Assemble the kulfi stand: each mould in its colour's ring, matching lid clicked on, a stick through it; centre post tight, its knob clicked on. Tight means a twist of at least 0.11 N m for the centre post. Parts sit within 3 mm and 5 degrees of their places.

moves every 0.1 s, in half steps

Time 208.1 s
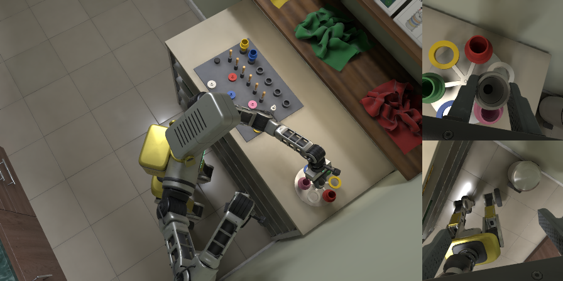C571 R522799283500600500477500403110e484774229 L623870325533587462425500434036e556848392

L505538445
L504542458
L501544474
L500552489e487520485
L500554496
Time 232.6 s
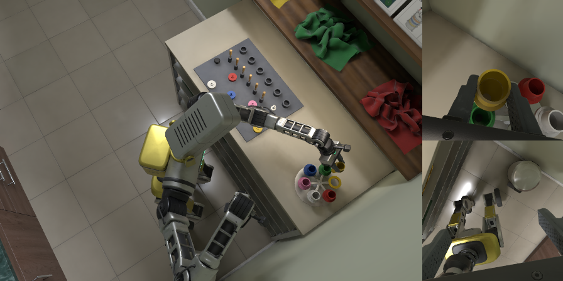C571 R522799283500600500477500403110e484774229 L647868344559571461445500417036e554852398

L516532455
L519538449e509480460
L514542460
L508546477
L504552491
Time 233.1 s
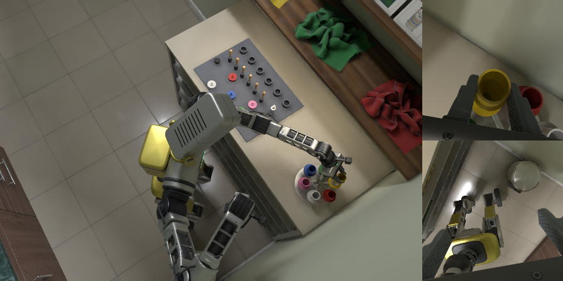C571 R522799283500600500477500403110e484774229 L651879333559571461445500417036e555849389

L501554498
L500548500
L500536500
L500528500
L500524500
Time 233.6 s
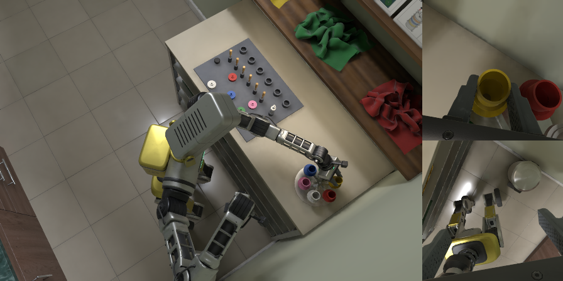C571 R522799283500600500477500403110e484774229 L651890333559571461445500417036e554851387

L500520500
L499518502
hold
L500504500
hold
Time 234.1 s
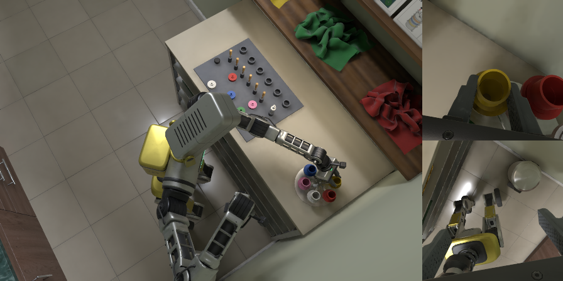C571 R522799283500600500477500403110e484774229 L651894333559571461445500417036e554851386

hold
L500500500500502500515
hold
L500500500500500500500
hold
